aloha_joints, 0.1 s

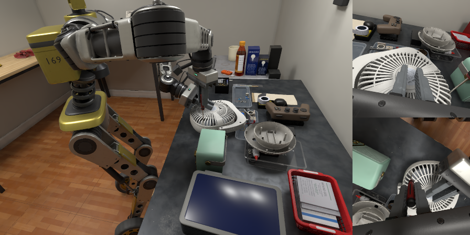R joints 108 54 -117 116 -86 74 -134, 394 -221 913, 1 0 -100, -24 97 0, 14. L joints 67 4 -111 94 -11 -58 -81, 451 -159 843, 74 -55 -38, -60 -80 0, 16. Torso joints 394. Base. Camera 179 -799 1271, 16 81 -57, 97 -25 -8
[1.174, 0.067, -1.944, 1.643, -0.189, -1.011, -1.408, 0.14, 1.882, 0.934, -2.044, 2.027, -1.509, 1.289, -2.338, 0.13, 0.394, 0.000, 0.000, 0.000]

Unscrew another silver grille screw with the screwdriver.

[1.173, 0.067, -1.951, 1.635, -0.164, -1.001, -1.415, 0.14, 1.881, 0.932, -2.044, 2.012, -1.492, 1.290, -2.468, 0.00, 0.393, 0.000, 0.000, 0.000]
